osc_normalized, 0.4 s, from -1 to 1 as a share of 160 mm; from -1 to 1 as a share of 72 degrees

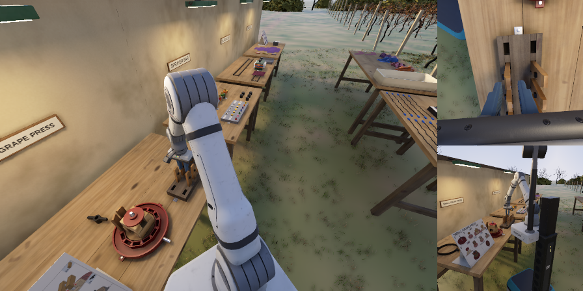R 563 -17 195, 1 0 -100, 78 63 1, 24. Base. Camera -5 107 844, 64 -38 -67, -50 -86 0

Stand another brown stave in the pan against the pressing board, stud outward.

[0.015, -0.074, -0.145, 0.004, 0.002, -0.008, 0.57, 0.000, 0.000, 0.000]
